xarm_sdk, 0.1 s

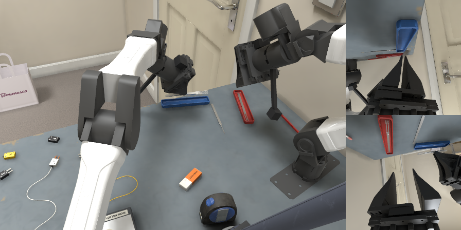R 299 -298 124, 72 -17 -67, 22 97 -1, 45. L 436 -191 49, -17 -75 -64, 87 -43 26, 6. Camera -110 247 583, 60 -44 -67, -57 -82 3
right.set_servo_cartesian([298.7, -297.6, 123.8, -179.5, 47.8, 167.5])
right.set_gripper_position(507)
left.set_servo_cartesian([435.7, -191.1, 49.3, 158.0, 46.2, 47.6])
left.set_gripper_position(65)

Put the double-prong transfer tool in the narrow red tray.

right.set_servo_cartesian([298.9, -297.6, 123.8, -179.5, 47.8, 167.5])
left.set_servo_cartesian([434.0, -189.4, 41.7, 159.0, 46.1, 48.4])
left.set_gripper_position(0)
